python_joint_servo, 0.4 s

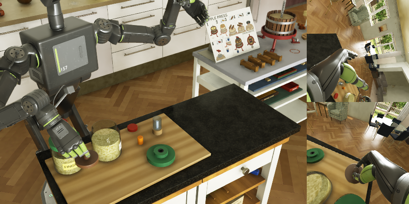R joints 60 52 -35 95 -117 79 -134, 580 -287 151, 7 38 -92, 98 -19 0, 8, tips 15 30 124, 16 61 125, 6 45 63, -10 41 57, -22 41 51. L joints 53 62 7 102 86 -77 108, 490 358 434, 50 -87 5, -80 -43 42, 96, tips 15 12 123, 21 -106 124, 4 -106 125, -13 -107 122, -28 -104 102. Torso joints 430. Base. Camera 1318 -705 888, -59 59 -56, 71 70 -2
right.servo_j([1.053, 0.904, -0.608, 1.650, -2.039, 1.380, -2.347])
right.gripper.move(0.008)
right.move_thumb(0.015, 0.030, 0.124)
right.move_index(0.016, 0.061, 0.125)
right.move_middle(0.006, 0.045, 0.063)
right.move_ring(-0.010, 0.041, 0.057)
right.move_little(-0.022, 0.041, 0.051)
left.servo_j([0.932, 1.079, 0.114, 1.788, 1.506, -1.336, 1.887])
left.gripper.move(0.096)
left.move_thumb(0.015, 0.012, 0.123)
left.move_index(0.021, -0.106, 0.124)
left.move_middle(0.004, -0.106, 0.125)
left.move_ring(-0.013, -0.107, 0.122)
left.move_little(-0.028, -0.104, 0.102)
torso.move(0.430)
base.move(0.000, 0.000, 0.000)

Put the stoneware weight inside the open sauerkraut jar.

right.servo_j([1.219, 0.818, -0.615, 1.793, -2.070, 1.626, -2.121])
right.gripper.move(0.000)
right.move_thumb(0.017, 0.047, 0.119)
right.move_index(0.018, 0.044, 0.120)
right.move_ring(-0.010, 0.043, 0.056)
right.move_little(-0.021, 0.041, 0.051)
left.servo_j([0.929, 1.079, 0.116, 1.789, 1.506, -1.336, 1.886])
